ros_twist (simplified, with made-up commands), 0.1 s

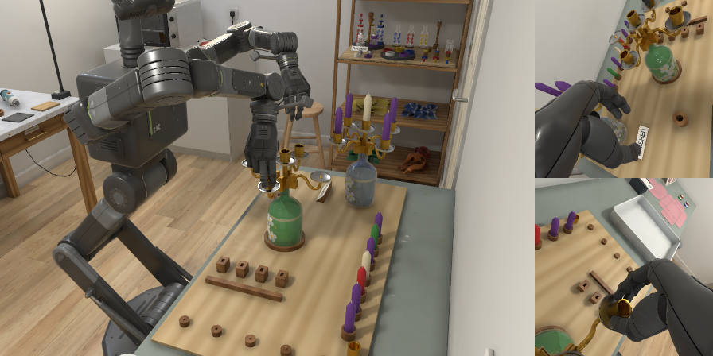R 446 -115 1026, -1 5 -100, 25 -97 -5, 23, tips 14 24 125, 24 60 125, 6 64 125, -10 43 55, -22 42 50. L 378 258 1056, 0 0 -100, -64 77 0, 45, tips 15 -16 124, 24 -76 125, 6 -77 125, -10 -40 66, -22 -39 59. Base. Camera 805 -1046 1571, -32 82 -48, 93 36 -2

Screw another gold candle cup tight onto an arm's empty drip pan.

right_twist: {linear: {x: -0.001, y: 0.004, z: 0.035}, angular: {x: 0.00, y: 0.00, z: 0.00}}
right_gripper: {position: 0.024}
right_thumb: {thumb_x: 0.010, thumb_y: -0.013, thumb_z: 0.000}
right_index: {index_x: 0.000, index_y: 0.000, index_z: 0.000}
right_middle: {middle_x: 0.000, middle_y: 0.000, middle_z: 0.000}
right_ring: {ring_x: 0.000, ring_y: 0.000, ring_z: 0.000}
right_little: {little_x: 0.000, little_y: 0.000, little_z: 0.000}
left_twist: {linear: {x: -0.001, y: -0.003, z: 0.001}, angular: {x: 0.00, y: 0.00, z: 0.00}}
left_gripper: {position: 0.045}
left_thumb: {thumb_x: 0.000, thumb_y: 0.000, thumb_z: 0.000}
left_index: {index_x: 0.000, index_y: 0.000, index_z: 0.000}
left_middle: {middle_x: 0.000, middle_y: 0.000, middle_z: 0.000}
left_ring: {ring_x: 0.000, ring_y: 0.000, ring_z: 0.000}
left_little: {little_x: 0.000, little_y: 0.000, little_z: 0.000}
cmd_vel: {linear: {x: 0.000, y: 0.000}, angular: {z: 0.00}}
